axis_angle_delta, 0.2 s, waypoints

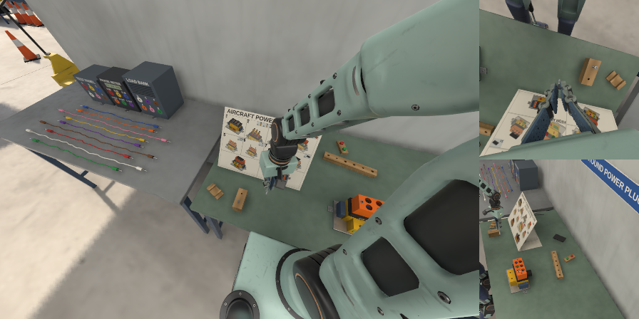R 284 146 154, -1 1 -100, -50 87 1, 8. Base. Camera -11 160 698, 55 20 -81, 33 -94 0

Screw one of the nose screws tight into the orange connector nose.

position: 2.0 -9.5 2.1; rotation: -0.92 -0.27 -0.30 0.9; gripper: 0.0
base: 0.0 0.0 0.0
